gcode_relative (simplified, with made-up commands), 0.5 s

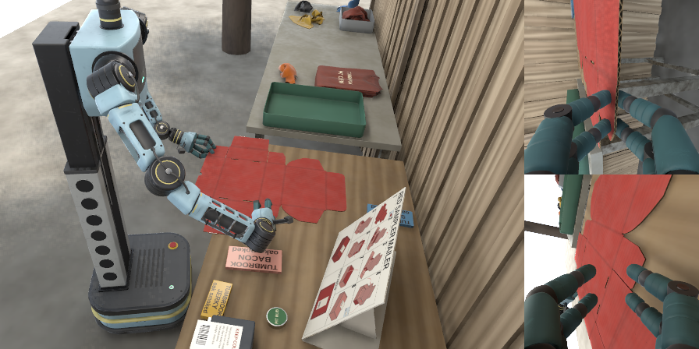R 495 -302 852, 23 87 -44, 18 -48 -86, 32, tips 19 -24 131, 19 24 131, -19 24 131, -19 -24 131. L 338 159 783, 91 -24 -33, -32 8 -95, 0, tips 19 6 130, 19 -7 130, -19 -6 130, -19 6 131. Base. Camera 295 -1238 1770, 15 77 -62, 99 -14 6

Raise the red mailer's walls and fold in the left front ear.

T1 G91 G1 X1.5 Y1.8 Z0.1 A0.0 B0.1 C0.5 S31.6
T2 G91 G1 X4.7 Y-2.6 Z-33.5 A-3.3 B-12.8 C1.0 S0.0
